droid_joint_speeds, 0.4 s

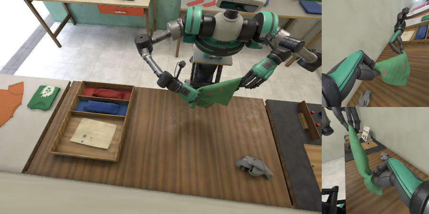R joints 68 64 -60 101 129 -66 -8, 427 -138 309, -46 50 -73, 67 74 8, 0, tips 16 43 124, 23 55 127, 7 44 124, -13 47 121, -27 49 109. L joints 82 54 -51 126 82 -69 33, 418 50 421, 12 -27 -95, -73 62 -27, 0, tips 15 -40 125, 21 -49 125, 5 -47 125, -12 -47 122, -27 -48 110. Torso joints 314. Base. Camera 889 -288 962, -47 -5 -88, -12 99 1

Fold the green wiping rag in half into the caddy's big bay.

[-0.11, -0.12, -0.13, -0.19, 0.14, 0.01, -0.09, 1.00, 0.000, 0.000, 0.000, 0.000, 0.000, 0.000, 0.000, 0.000, 0.000, 0.000, 0.000, 0.000, 0.000, 0.000, 0.000, 0.20, -0.13, -0.02, 0.06, -0.27, -0.15, 0.17, 1.00, 0.000, 0.000, 0.000, 0.000, 0.000, 0.000, 0.000, 0.000, 0.000, 0.000, 0.000, 0.000, 0.000, 0.000, 0.000, 0.003, 0.000, 0.000, 0.000]
